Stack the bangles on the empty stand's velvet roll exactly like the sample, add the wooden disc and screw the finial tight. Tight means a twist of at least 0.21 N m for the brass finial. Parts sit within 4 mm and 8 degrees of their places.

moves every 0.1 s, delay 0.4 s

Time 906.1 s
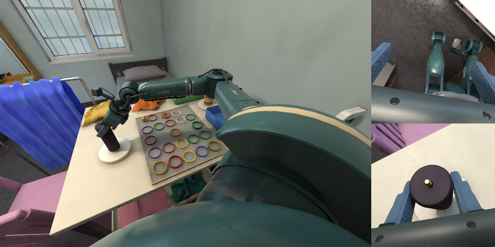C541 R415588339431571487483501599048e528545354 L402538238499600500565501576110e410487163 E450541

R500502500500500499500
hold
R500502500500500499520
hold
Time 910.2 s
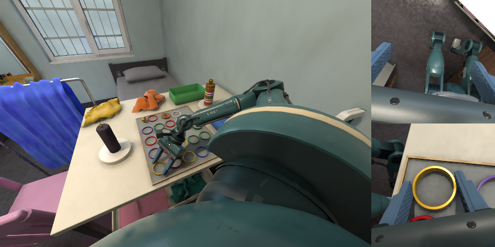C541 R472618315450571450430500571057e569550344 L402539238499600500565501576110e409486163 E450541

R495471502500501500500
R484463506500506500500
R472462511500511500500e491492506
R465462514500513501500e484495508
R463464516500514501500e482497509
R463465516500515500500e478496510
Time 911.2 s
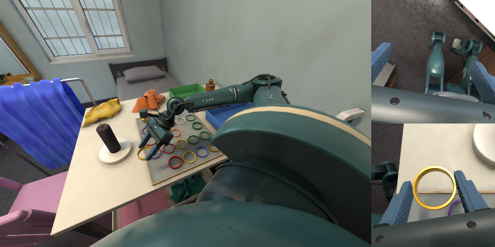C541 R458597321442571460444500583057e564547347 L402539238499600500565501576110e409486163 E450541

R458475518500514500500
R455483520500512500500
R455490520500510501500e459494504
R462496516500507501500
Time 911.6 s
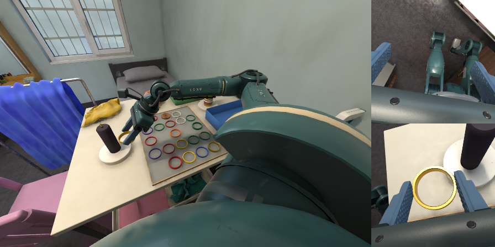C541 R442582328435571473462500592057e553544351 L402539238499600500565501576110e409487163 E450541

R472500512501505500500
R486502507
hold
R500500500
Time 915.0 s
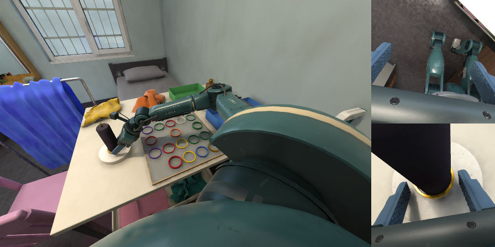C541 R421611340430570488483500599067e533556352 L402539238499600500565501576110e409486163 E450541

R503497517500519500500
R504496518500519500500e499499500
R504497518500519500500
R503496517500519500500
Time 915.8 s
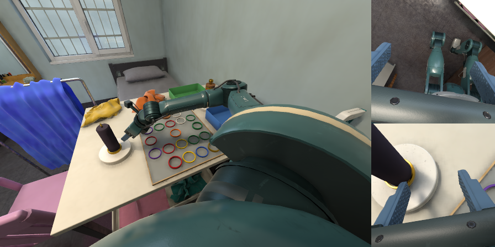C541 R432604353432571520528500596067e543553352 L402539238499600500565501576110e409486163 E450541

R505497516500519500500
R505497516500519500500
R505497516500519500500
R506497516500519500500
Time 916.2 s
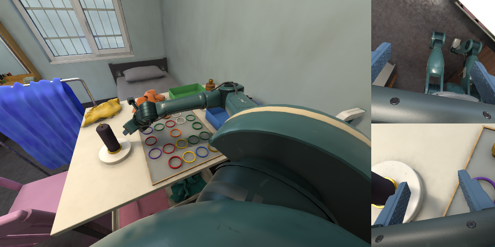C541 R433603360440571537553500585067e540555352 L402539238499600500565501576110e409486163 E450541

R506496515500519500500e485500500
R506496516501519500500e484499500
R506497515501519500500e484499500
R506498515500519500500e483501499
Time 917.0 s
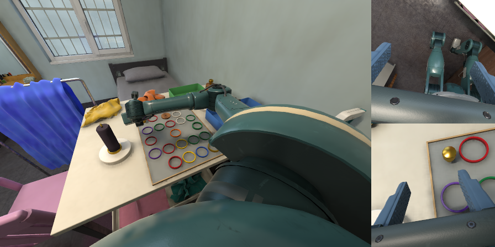C541 R438600374469570564590500544067e529557352 L402539238499600500565501576110e409486163 E450541

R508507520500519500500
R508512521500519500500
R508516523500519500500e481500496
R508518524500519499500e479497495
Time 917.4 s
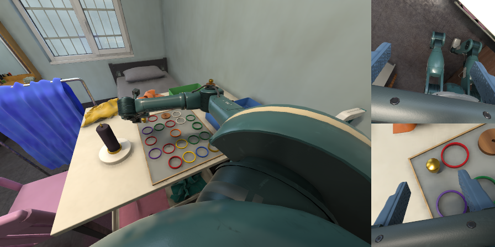C541 R441599380488571570599501517067e522558351 L402539238499600500565501576110e409486163 E450541

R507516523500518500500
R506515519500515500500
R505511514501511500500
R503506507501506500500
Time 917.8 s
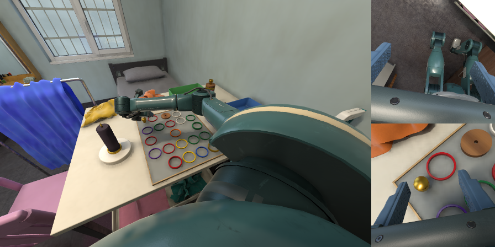C541 R444604389508571570599500489067e515559349 L402539238499600500565501576110e409486163 E450541

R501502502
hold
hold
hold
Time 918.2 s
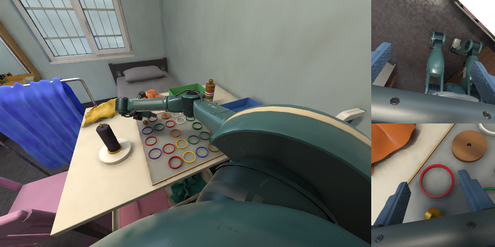C541 R446610397523571567595500468067e507560347 L402539238499600500565501576110e409486163 E450541

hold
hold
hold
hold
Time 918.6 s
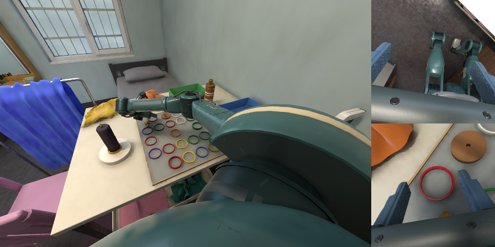C541 R447611398525570567594500465067e506561346 L402539238499600500565501576110e409487163 E450541

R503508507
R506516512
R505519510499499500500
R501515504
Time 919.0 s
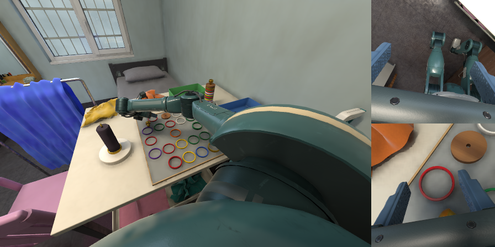C541 R447611398525570567594500465067e506561346 L402539238499600500565501576110e409487163 E450541

R500509500
R500504500
hold
hold
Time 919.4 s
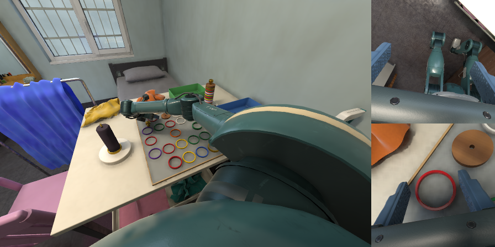C541 R448617402524571566594500466067e506563346 L402539238499600500565501576110e409487163 E450541

R500500500500500500483
hold
hold
hold
hold
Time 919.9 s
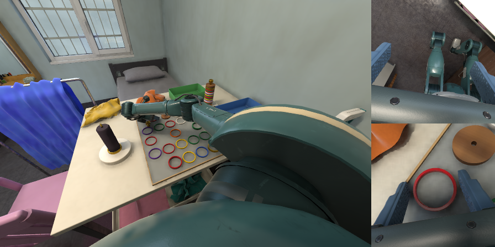C541 R448619402524571566594500466067e506564345 L402539238499600500565501576110e409487163 E450541

hold
R499484498500499500500
R497469495500497500500
R494467490500491500500
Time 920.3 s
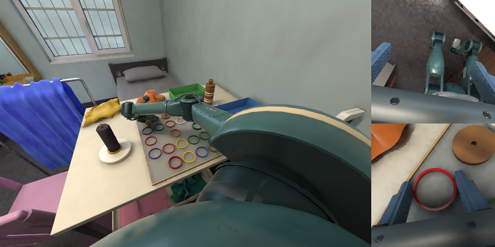C541 R449619402524571566594500466059e506564345 L402539238499600500565501576110e409487163 E450541

R490475484500484500500
R488480481500480500500
R487480479500480500500
R487481479500481500500
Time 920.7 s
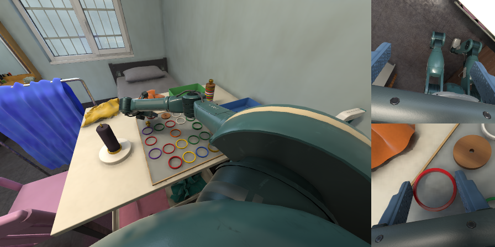C541 R448610401521571567595500469059e508561347 L402539238499600500565501576110e409487163 E450541

R487481478500481500500
R487481478500480500500
R487480478500480500500
R487481478500480500500
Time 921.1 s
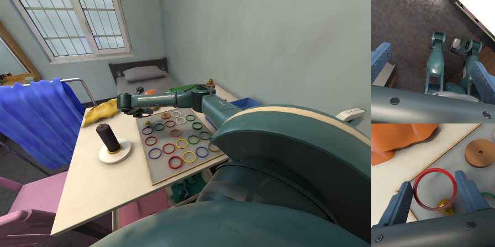C541 R443603393504571570600500494059e516557350 L402539238499600500565501576110e409487163 E450541

R487481478500480500500
R487481477500480500500
R487481477499480500500
R488481477499480500500e508489502
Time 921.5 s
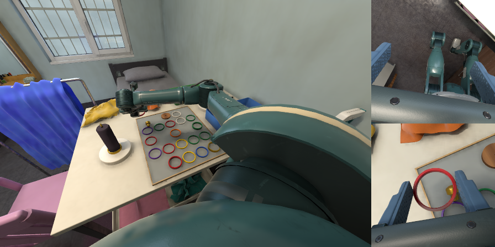C541 R438594384484571569597500522059e522554352 L402539238499600500565501576110e409487163 E450541

R488480477500480500500e508488502
R488481476500480500500
R487481475500480500500
R486483472500480500500
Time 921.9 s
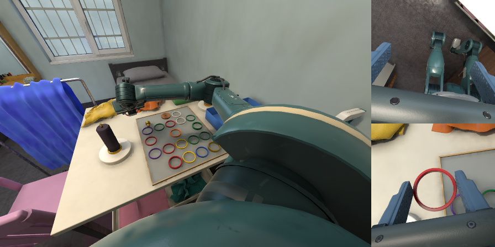C541 R433586374465571561587500550059e526551353 L402539238499600500565501576110e409487163 E450541

R485486469500481500500
R481491463499480500500
R479495459499481500500
R481499462500484500500
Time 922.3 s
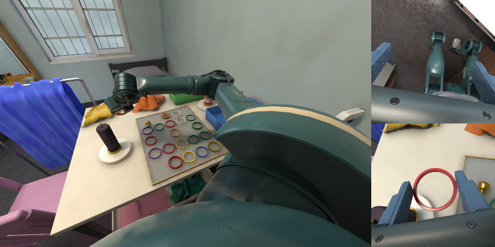C541 R427578364448571548568500573059e529546354 L402539238499600500565501576110e409486163 E450541

R484501468500487500500e488498499
R491501482
R497500494
hold
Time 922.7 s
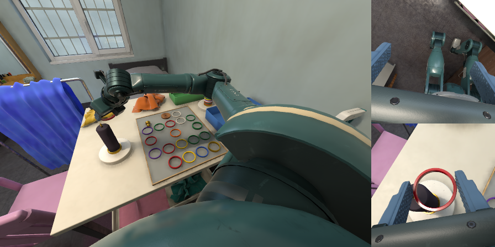C541 R419573347436571530542500591059e526545353 L402539238499600500565501576110e409486163 E450541

hold
R500511500
R500522499
R500526500
R500526500
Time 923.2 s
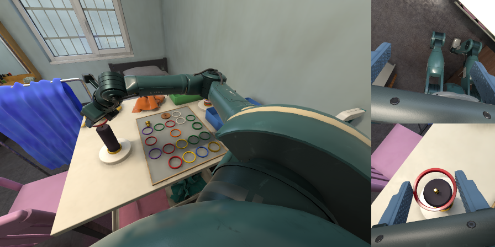C541 R416574340434571524535500594059e522545353 L402539238499600500565501576110e409486163 E450541

R500531500
R500538500
R500543500500499500500
R500543500e500518496
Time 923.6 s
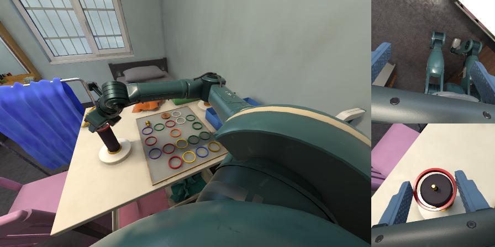C541 R416581340434571524535500594059e523548353 L402539238499600500565501576110e409486163 E450541

R500539500e501514497
R500533500
R500523500
R501515500
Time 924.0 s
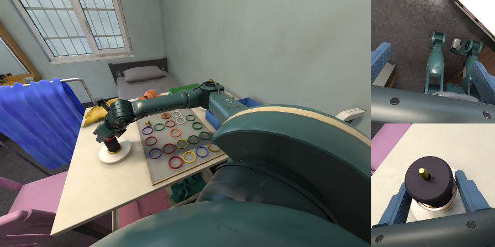C541 R416596340434571524534500594059e523556352 L402539238499600500565501576110e409486163 E450541

R501507500
hold
hold
R500500500500500500514
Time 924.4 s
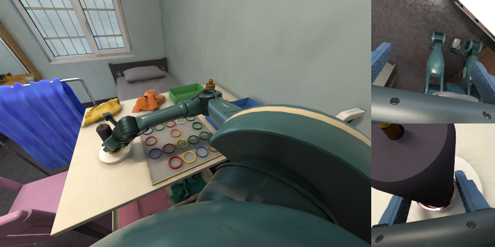C541 R416609340434571524534500594059e523562350 L402539238499600500565501576110e409486163 E450541

R500500500500500500508
hold
hold
R502498499
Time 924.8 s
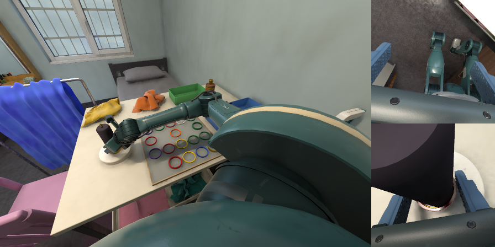C541 R416612340434571524534500594059e523563350 L402539238499600500565501576110e409487163 E450541

R514494495
R527489491
R537488491500496500500
R540490494500491500500
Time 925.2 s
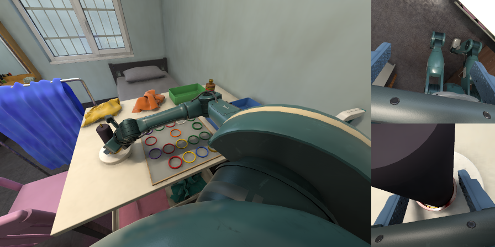C541 R416612340434571524534500594067e523563350 L402539238499600500565501576110e409487163 E450541

R538495500500486500500
R534500505500482500500
R531502508500480500500
R530501508500480499500
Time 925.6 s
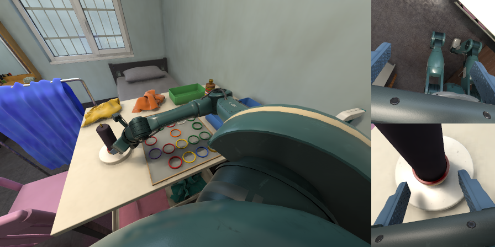C541 R428608337433571521531500595067e532561351 L402539238499600500565501576110e409487163 E450541

R530501509500481499500
R530501509500482500500
R531501509500481500500
R531501508500481500500
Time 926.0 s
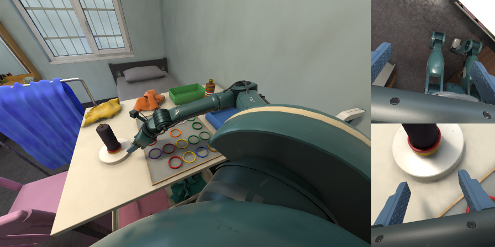C541 R440607338429571506509500600067e551553351 L402539238499600500565501576110e409487163 E450541

R531500508500480500500
R532501507499480500500
R532501507499480500500
R532501507500480500500
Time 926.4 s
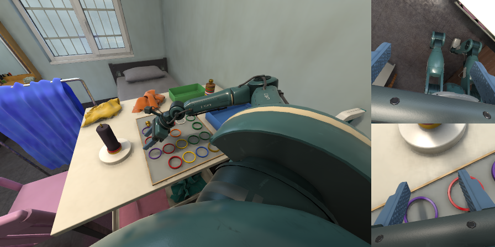C541 R453608342431571488482500598067e564547347 L402539238499600500565501576110e409487163 E450541

R532500508500480500500
R533501508500480500500
R533501509500480500500
R534501510500480500500
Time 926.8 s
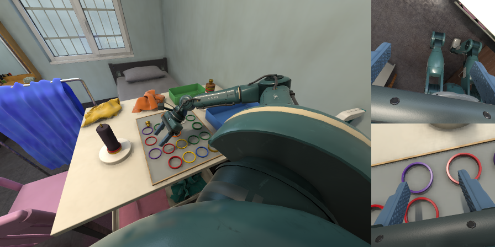C541 R469608346438571466452500588067e571546344 L402539238499600500565501576110e409487163 E450541

R536502510500480500500
R538503510500481500500
R541505512500481499500
R543506513500481499500
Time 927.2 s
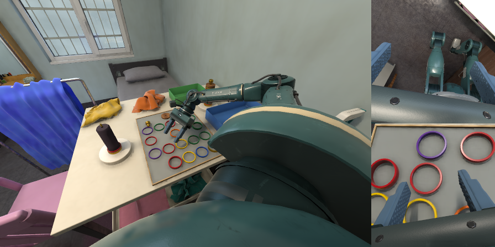C541 R481608350448571452432500573067e573545343 L402539238499600500565501576110e409487163 E450541

R538506511500483499500
R530504508500487500500
R518503505
R507502502500497499500
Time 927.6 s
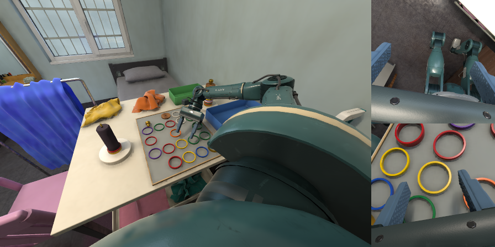C541 R499609355466570438413500548067e572546343 L402539238499600500565501576110e409487163 E450541

R501501500500499499500
R499500500
R499501500
R498507495
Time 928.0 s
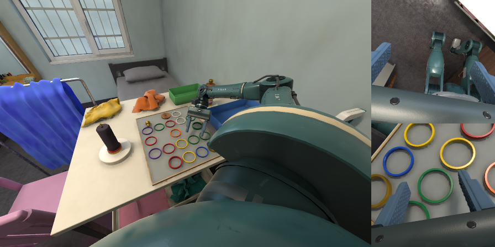C541 R510611358475570433406500535067e572546343 L402539238499600500565501576110e409487163 E450541

R496515490501500500500
R497518491
R499516496
R500510499
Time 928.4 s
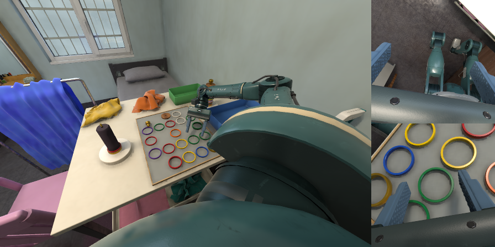C541 R510611358476570433406500534067e572546343 L402539238499600500565501576110e409487163 E450541

R500504500
hold
hold
R500500500500500500483
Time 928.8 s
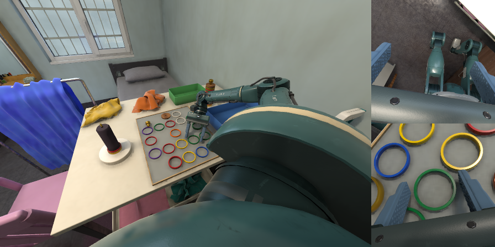C541 R509618355476571434406500534067e571547343 L402539238499600500565501576110e409486163 E450541

hold
hold
hold
hold
hold
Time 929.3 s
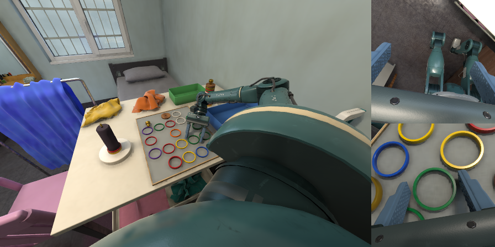C541 R509619355476571434406500534062e571548344 L402539238499600500565501576110e409487163 E450541

R497485500500501500500
R491470499500503500500
R476466496500508500500
R461470492500514500500
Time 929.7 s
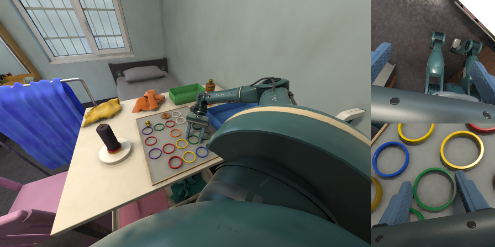C541 R509619355476571434406500534059e571548344 L402539238499600500565501576110e409487163 E450541

R451473491500518500500
R450474491500519501500e497495503
R449474491500518501500e494495505
R449475492500518501500
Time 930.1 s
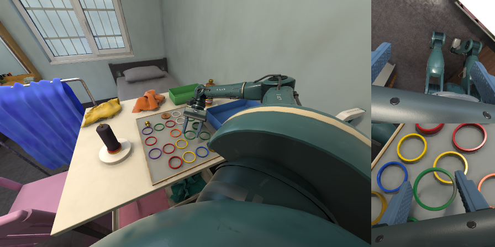C541 R504609354472571435408500539059e573546343 L402539238499600500565501576110e409487163 E450541

R449476492500518501500
R450475492499519501500
R450474492500519500500
R450474492500519500500
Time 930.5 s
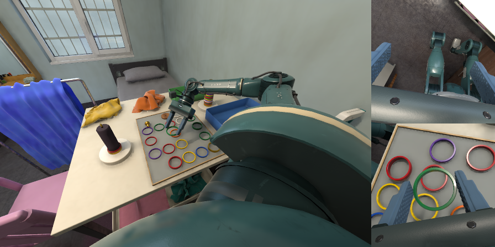C541 R481597350455571446423500564059e571544344 L402539238499600500565501576110e409486163 E450541

R450474492500518501500
R451475492500518501500
R449478492500519500500e466491511
R448483492500518500500e460489511
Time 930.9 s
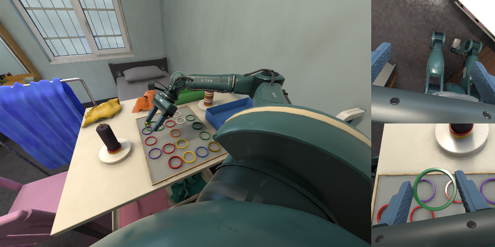C541 R459586346442571460443500582059e565544347 L402539238499600500565501576110e409486163 E450541

R447488492500515501500e455491508
R449494491500512501500e452491505
R457498492500508500500
R467500495500506500500
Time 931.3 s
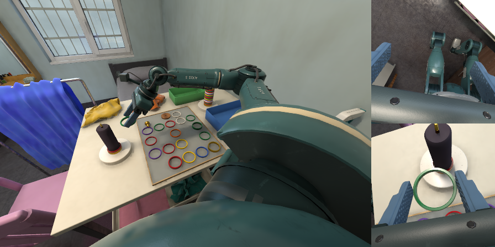C541 R438576343434571477466500594059e552542352 L402539238499600500565501576110e409487163 E450541

R483502498
hold
R500501500
hold
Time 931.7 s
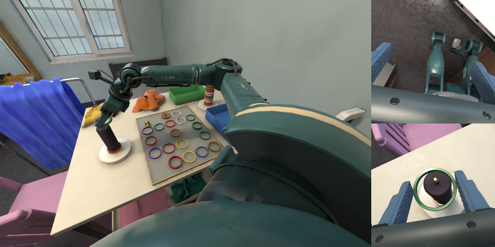C541 R420573339431571486480500598059e533537354 L402539238499600500565501576110e409486163 E450541

R500502500
R501511501
R501521501
R501524501
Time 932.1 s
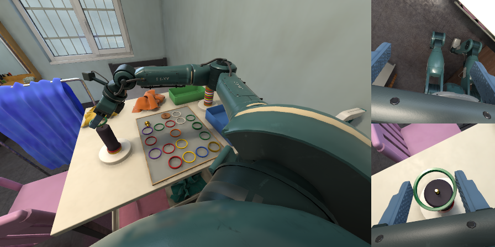C541 R415574339430571488483500599059e529537354 L402539238499600500565501576110e409486163 E450541

R501524501
R500529500
R500536500
R500541500
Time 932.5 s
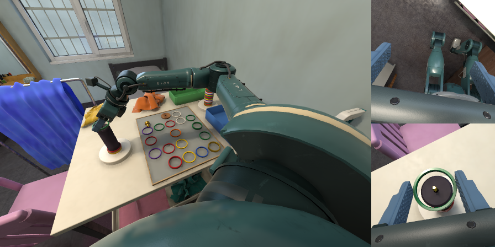C541 R416580339430571488483500599059e529539354 L402539238499600500565501576110e409486163 E450541

R500542500
R501537500e497511499
R501531500e497508499
R500521500e498507499
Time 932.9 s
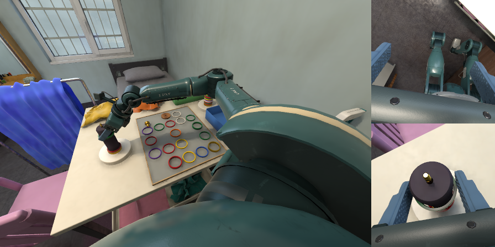C541 R416593339430571488483500599059e529544354 L402539238499600500565501576110e409486163 E450541

R500514500
R500507500
hold
hold
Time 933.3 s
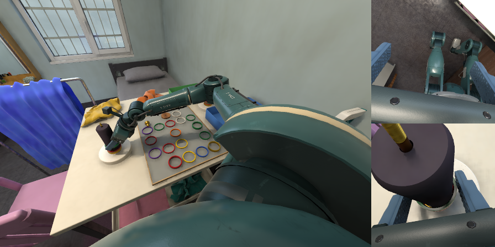C541 R416606339430570488483500599059e527549353 L402539238499600500565501576110e409486163 E450541

hold
R500500500500500500514
R500500500500500500508
hold
hold
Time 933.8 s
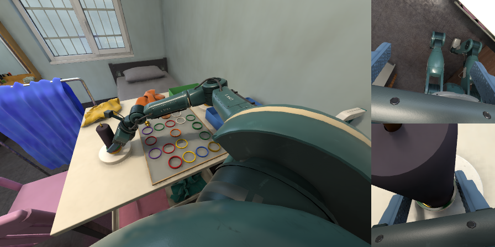C541 R416610339430571488483500599059e527551353 L402539238499600500565501576110e409486163 E450541

R502500501
R514497503
R527493505
R539492509500502500500
R545494513500505500500
